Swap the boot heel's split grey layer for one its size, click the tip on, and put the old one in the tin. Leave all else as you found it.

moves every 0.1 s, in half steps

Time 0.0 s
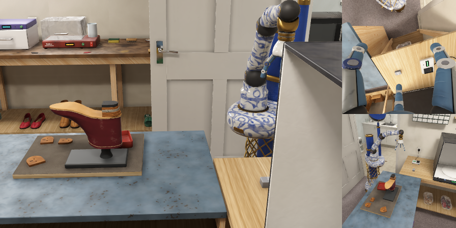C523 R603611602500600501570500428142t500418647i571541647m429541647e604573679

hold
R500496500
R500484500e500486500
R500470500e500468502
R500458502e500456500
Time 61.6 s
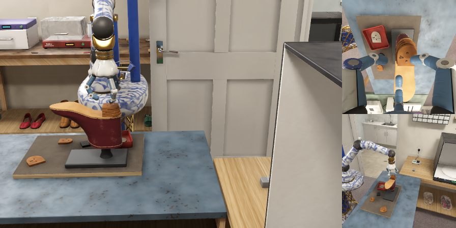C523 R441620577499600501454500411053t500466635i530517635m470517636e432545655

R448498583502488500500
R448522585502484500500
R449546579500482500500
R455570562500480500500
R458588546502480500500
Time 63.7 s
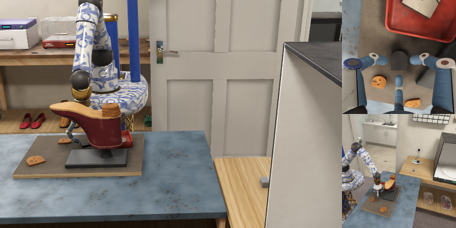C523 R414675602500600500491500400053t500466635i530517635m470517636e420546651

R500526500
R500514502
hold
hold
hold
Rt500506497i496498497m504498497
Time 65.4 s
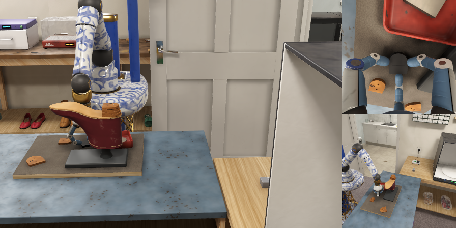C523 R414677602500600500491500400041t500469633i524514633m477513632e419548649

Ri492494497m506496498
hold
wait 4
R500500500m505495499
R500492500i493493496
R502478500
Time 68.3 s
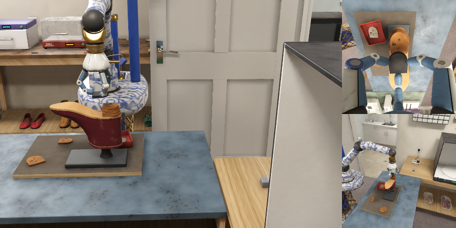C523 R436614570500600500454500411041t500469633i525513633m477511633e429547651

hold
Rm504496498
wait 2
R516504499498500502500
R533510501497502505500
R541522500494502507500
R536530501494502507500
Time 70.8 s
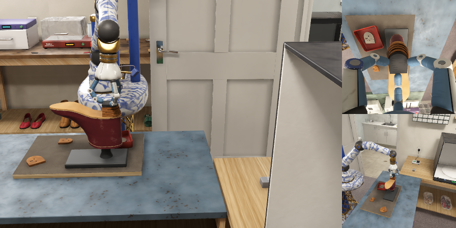C523 R444623570494600496452493412041t500469633i525513633m477511633e435547652

R500518500
R500524500t500517491
R500530498t500517492i478488485m521490486
R500534500
R500536500
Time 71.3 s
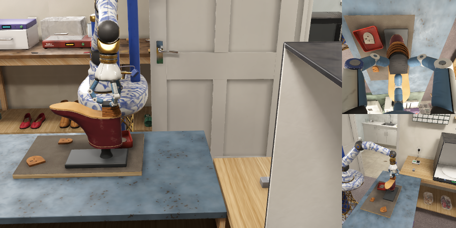C523 R444623570495600495452493412041t500469632i525514632m476512632e435547652

R498536498
Rt500515494i479486488m520490490
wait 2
R500522498
R500510498
R500504498
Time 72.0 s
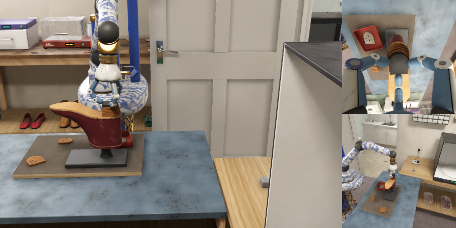C523 R444624570495600496453494412041t500470632i524515632m477512631e435547652

R500500498
R500498498
R500496498t500516492i479487486m520490487
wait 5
R500500500t500509496i489493494m511495494
R500502500t500499500i499500500m501500500
Rt500499501i501500500m499500500
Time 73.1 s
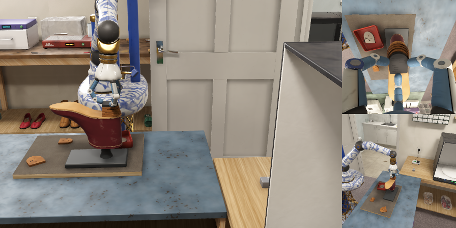C523 R444623570494600496453494412041t500468633i524515633m477511632e435547652

Rt500498502i501501500m498501500
R500498500t500497504i502501500m497501500
R500494500i503502500m497502500
R500484500t500493509i511506509m490507509
R500472502500500498500t500489510i514507514m487509514
R499456506t500484508i516508512m484511513
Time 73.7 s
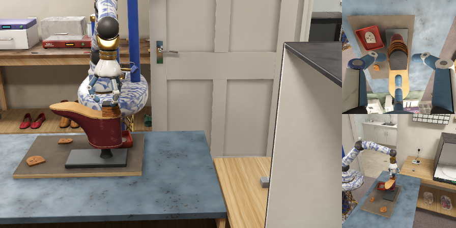C523 R444619570495600496452494412068t500458645i537522644m464519643e434547653

R495440513503500496500t500489503m489508506
R493436535505500497500t500495501
R488440557505500495500t500500499
R485454571503500495500t500500499
R484468570503500495500t500499500
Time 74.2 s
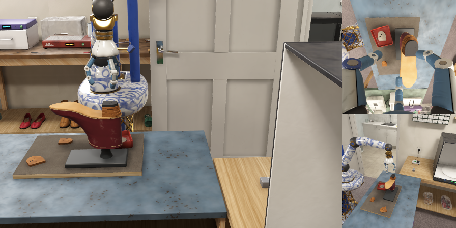C523 R442605583499600498452498412084t500450646i543525647m456525646e430539662

R486482556
R492490537
R496496520
R499498506502500500500
hold
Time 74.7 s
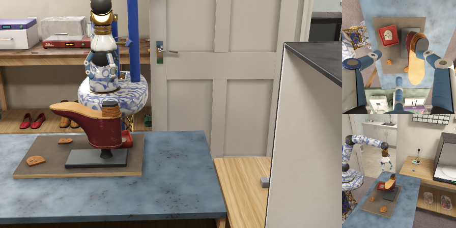C523 R440603590500600499452499412085t500449647i543525647m456525646e428534671

hold
hold
hold
hold
hold
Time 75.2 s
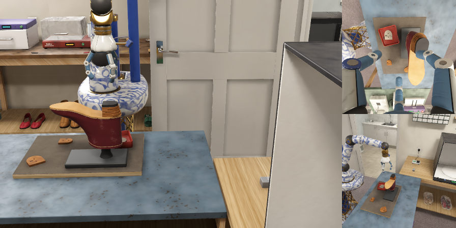C523 R440603590500600500452500412085t500449647i543525647m456525646e428535670

hold
hold
hold
hold
hold
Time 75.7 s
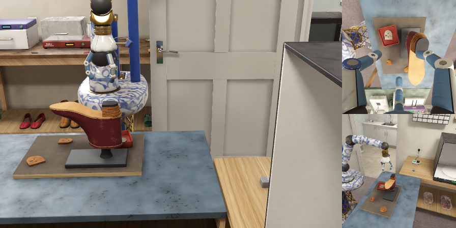C523 R440603590500600500452500412085t500449647i543525647m456525646e428535670

done
